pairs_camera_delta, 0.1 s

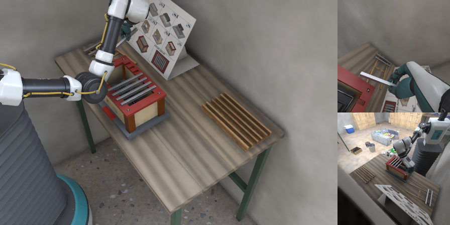R -173 -309 1377, 3 55 83, -58 -67 46, 4, tips 15 36 125, 25 54 126, 7 56 125, -10 43 55, -22 42 50. Base. Camera 1071, 0 -65 -76

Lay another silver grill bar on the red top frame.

position x=-11 y=+22 z=-33 rotation rx=+1.2 ry=-0.8 rz=-3.3 grip=-4 thumb thumb_x=+4 thumb_y=+21 thumb_z=-8 index index_x=-4 index_y=-13 index_z=-5 middle middle_x=-2 middle_y=-9 middle_z=-4 ring ring_x=+0 ring_y=+0 ring_z=+0 little little_x=+0 little_y=+0 little_z=+0 | base forward=+0 left=+0 turn_left=+0.0
